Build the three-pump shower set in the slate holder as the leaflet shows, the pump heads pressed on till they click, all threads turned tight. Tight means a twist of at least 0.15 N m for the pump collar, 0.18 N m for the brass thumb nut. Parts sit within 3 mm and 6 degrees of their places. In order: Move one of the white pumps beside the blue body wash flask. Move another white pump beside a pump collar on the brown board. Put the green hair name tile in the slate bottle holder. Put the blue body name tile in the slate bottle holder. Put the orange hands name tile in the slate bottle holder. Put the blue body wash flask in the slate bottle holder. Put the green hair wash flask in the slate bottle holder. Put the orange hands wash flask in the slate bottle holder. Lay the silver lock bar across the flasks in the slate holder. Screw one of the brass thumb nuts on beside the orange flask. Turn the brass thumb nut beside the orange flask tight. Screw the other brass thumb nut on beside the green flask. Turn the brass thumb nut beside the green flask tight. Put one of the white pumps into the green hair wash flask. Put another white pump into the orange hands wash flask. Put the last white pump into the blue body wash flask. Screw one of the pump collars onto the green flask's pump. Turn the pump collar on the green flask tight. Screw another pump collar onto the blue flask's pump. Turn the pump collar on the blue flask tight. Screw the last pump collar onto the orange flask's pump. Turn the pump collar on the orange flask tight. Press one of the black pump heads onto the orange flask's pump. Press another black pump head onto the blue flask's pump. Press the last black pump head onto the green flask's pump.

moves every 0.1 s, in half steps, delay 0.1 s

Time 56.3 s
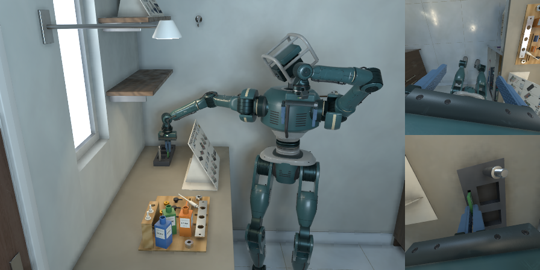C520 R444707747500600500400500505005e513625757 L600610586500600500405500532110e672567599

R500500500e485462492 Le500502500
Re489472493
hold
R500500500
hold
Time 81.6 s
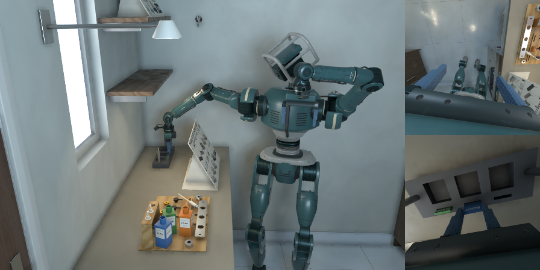C520 R444708755499600499504501600041e508613754 L600610586500600500405500532110e673567599

hold
hold
hold
R502502500500500500500
R502506500
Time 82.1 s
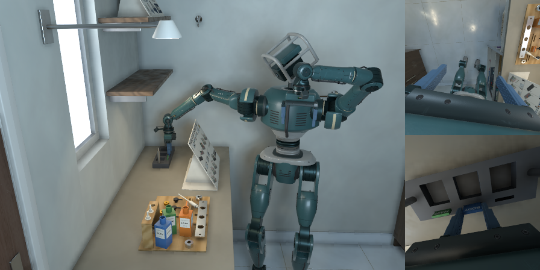C520 R444710755499600499504501600041e507614753 L600610586500600500405500532110e673567599

R502512500
R502516499
R502516499
R502512500500500500513
hold
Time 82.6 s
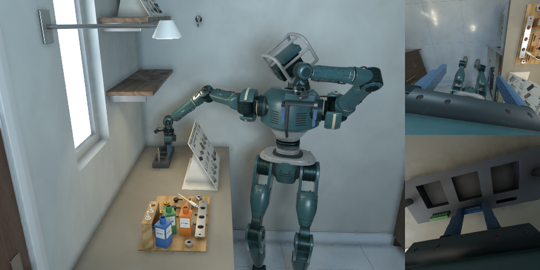C520 R444713755498600499505501600041e507615753 L600610586500600500405500532110e673567599

hold
hold
hold
R500490498
R501480496500498500500
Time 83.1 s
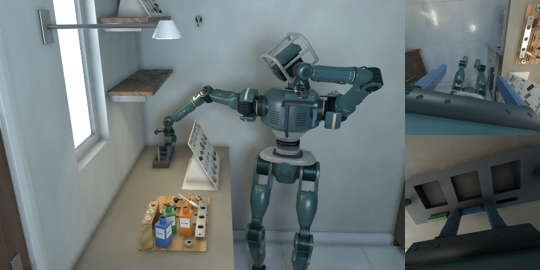C520 R445714755498600499505501600054e507616753 L600610586500600500405500532110e673567599

R502466484500494498500
R501458463500488498500
R501462426501476496500
R501470393499464494472e485480484
R500474372498458493500
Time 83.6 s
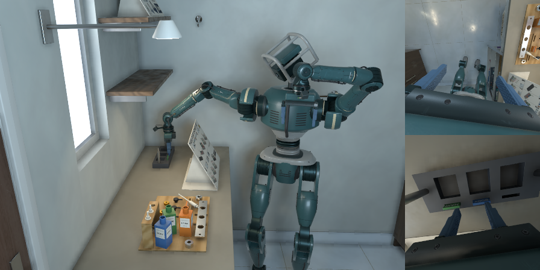C520 R445705746500600500495500600054e507608752 L600610586500600500405500532110e672567599

R501476367498456493500
R502476365498454491500
R502476365498454491500e464508461
R503474367496456493500e464518461
R505468369496456493500e465518457
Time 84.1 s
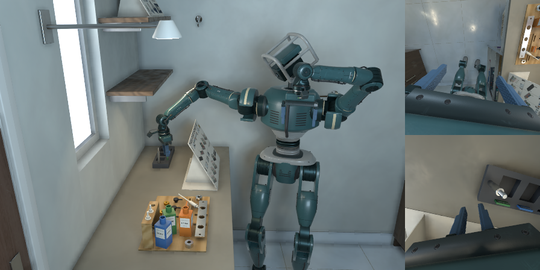C520 R445698711507600500455503589026e498607743 L600610586500600500405500532110e672567599

R510456373496458493500e466520455
R515446376496460493500
R517436379494460492500
R522434382494460492500
R532438386493460494500
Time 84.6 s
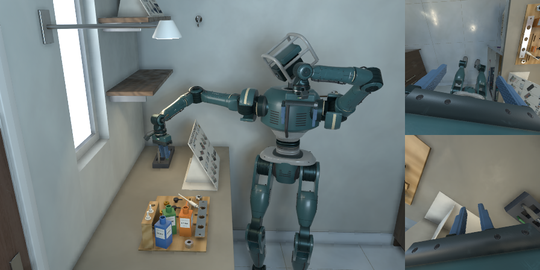C520 R448685677513599499424511564026e489612731 L600610586500600500405500532110e672567599

R545446391493458494500
R571458404494458492500
R591470413492458492500
R602476420492458492500
R600480427492460492500
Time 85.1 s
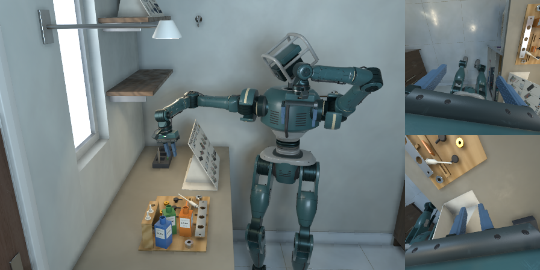C520 R464672649519598499406519530026e484616718 L600610586500600500405500532110e672567599

R579486445493468494500
R550492465495480497500
R525496483497490497500
hold
R500500500
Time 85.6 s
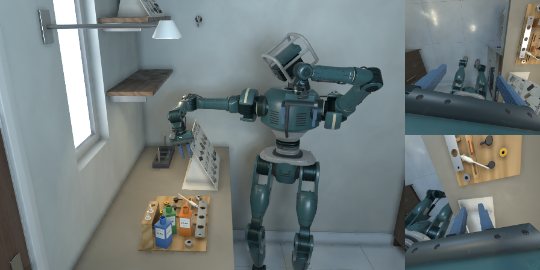C520 R482668636523597500403523504026e482618710 L600610586500600500405500532110e672567599

hold
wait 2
B504501500
B515504500
B530509501
B543512501
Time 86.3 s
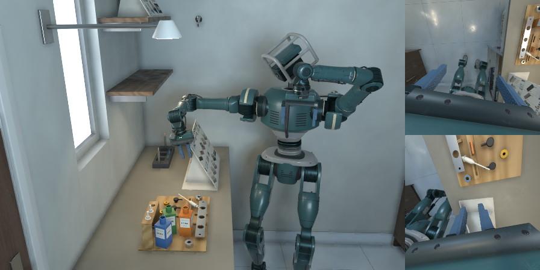C520 R481668635524597499403524504026e481618708 L600609585500600500405501532110e672567597

B551514501
B552514501
B546513501
B535510500
B520506500
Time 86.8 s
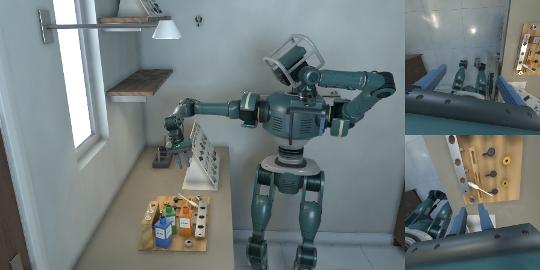C520 R480668607524597500403524504026e480618681 L599610557500600500405500532110e672567571

hold
hold
hold
hold
hold
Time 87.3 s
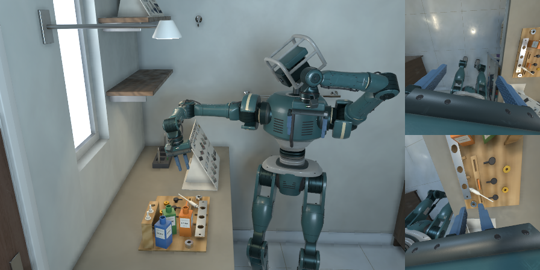C520 R480668603524597500403524504026e480618676 L599609553500600500405500532110e671567566

hold
hold
hold
hold
R500518498
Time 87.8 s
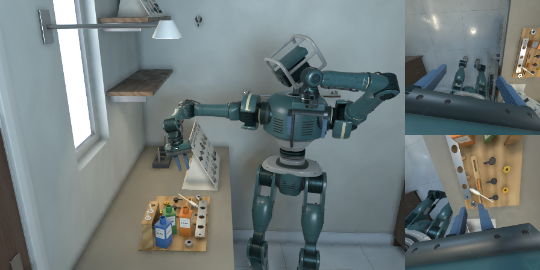C520 R480668602524597500403524504026e480618676 L599610552500600500405500532110e671567566

R499542496
R499576494
R498602489
R498616489
R500612490
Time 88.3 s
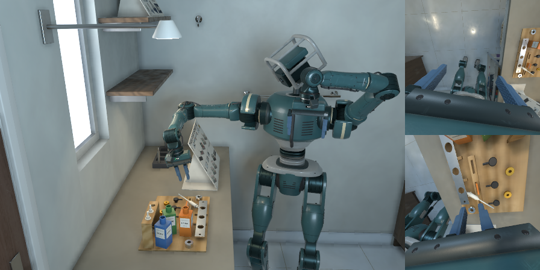C520 R480683601524597500403524504026e480620674 L599610552500600500405500532110e671567566

R500586492
R499556494
R499526498
hold
hold
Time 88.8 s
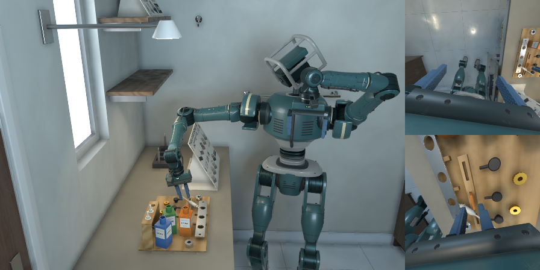C520 R480703599524597500403524504026e479625668 L599610552500600500405500532110e671567566

hold
R502506500
R504516499
R508528500500502500500
R508536500
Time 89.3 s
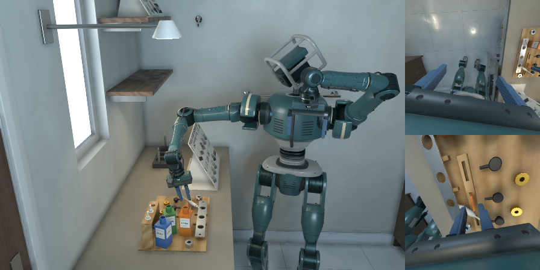C520 R480705599524597500403524504026e479625668 L599610552500600500405500532110e671567566

R508536500
R508532500
R506524501
R504514501500500500474
hold
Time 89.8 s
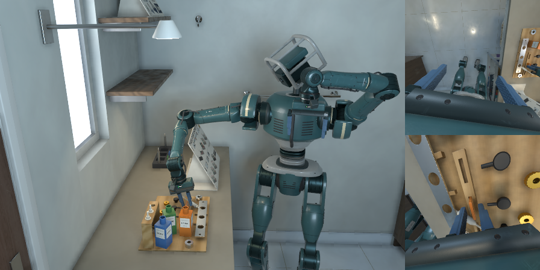C520 R482713599524597500403524505025e479628666 L599610552500600500405500532110e671567566

hold
hold
hold
hold
R500498500
R500492500
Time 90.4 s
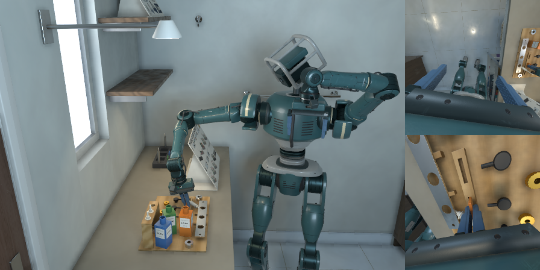C520 R482714599523597500403523505005e479628666 L599610552500600500405500532110e671567566

R500482502
R492468506500500502500
R482456516
R460450536500500502500
R439448555501500502500
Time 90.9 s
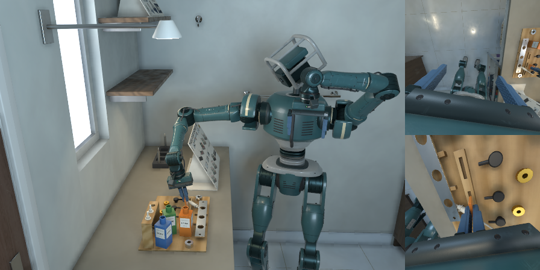C520 R480706601522597499403522505005e479626669 L599610552500600500405500532110e671567566

R431456578501500504500
R436466593501500506500
R450480611501500506500
R464492623501500506500e531454582
R470498629501500506500
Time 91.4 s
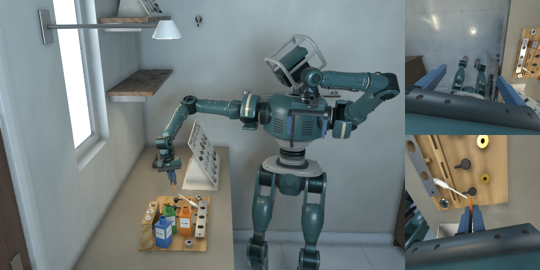C520 R464697626517598499402517505005e483614686 L599610552500600500405500532110e671567566

R472500629501500504500
R472500631501500504500
R472500631501500506500e543468558
R471500633501500506500
R472500631501500506500
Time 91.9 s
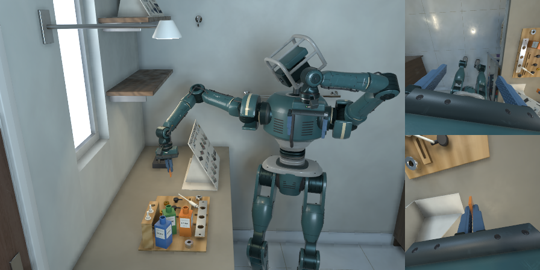C520 R456697661512599499401512505005e494603704 L599610552500600500405500532110e671567566

R472500629501500506500
R472500629501500506500e536496538
R470500629501500506500e535504535
R472500629501500506500e531512532
R481502629501500506500
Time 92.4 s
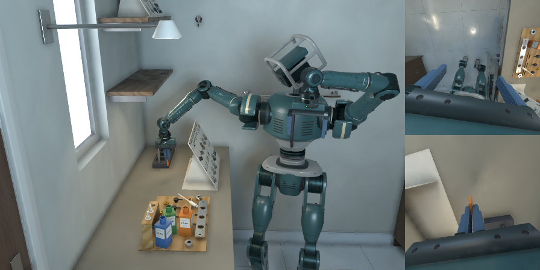C520 R449697696506600499400506505005e504601715 L599610552500600500405500532110e671567565

R493506628501500506500
R516512621501500506500
R531516609501500506500
R531514582501500504500e540514528
R524510553501500502500e530512520
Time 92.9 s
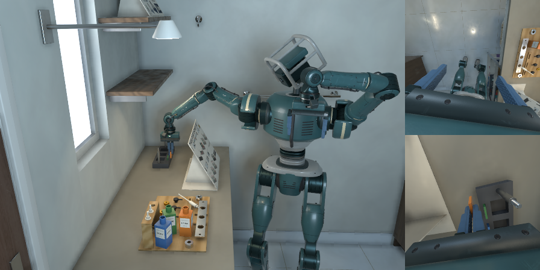C520 R451700728500600498400500506005e513605724 L599610552500600500405500532110e671567565

R512506526
hold
hold
hold
B499500500
B491498500
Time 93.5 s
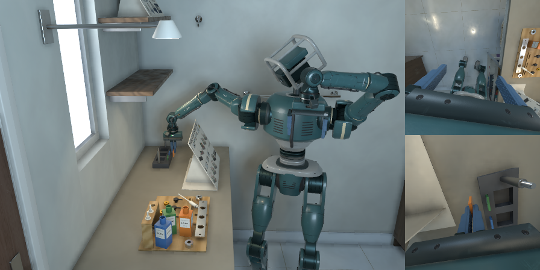C520 R454701732500600499400500505005e517606726 L599610552500600500405500532110e671567566

B477494500
B463489500
R501502506498500501500 B452486500
B447485500
B449486501
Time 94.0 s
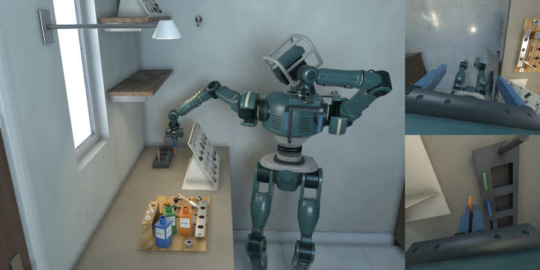C520 R454701750499600499400499505005e518606741 L599610570500600500405500532110e672567580

B457488501
B469491500
B484496500
hold
hold
